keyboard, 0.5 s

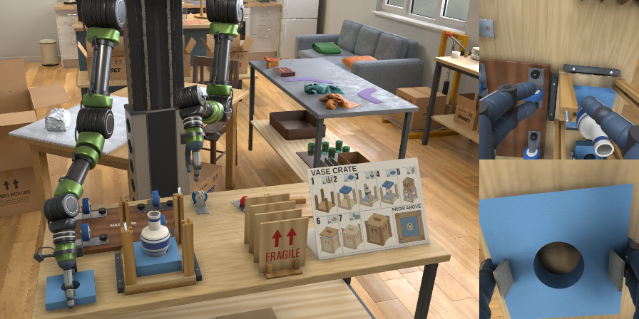R -474 926 1175, 0 100 0, -30 0 95, 126, tips 0 -73 146, 12 70 148, -12 70 148. L -132 675 1439, -1 100 0, 26 1 -96, 47, tips 0 32 146, 12 -32 147, -12 -32 147. Base. Camera 952, 1 40 92, 100 -2 0

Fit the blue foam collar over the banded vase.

R> d20 r118 w11 q20 x16 L> x13 thumb 0 -10 0 index 0 11 0 middle 0 11 0
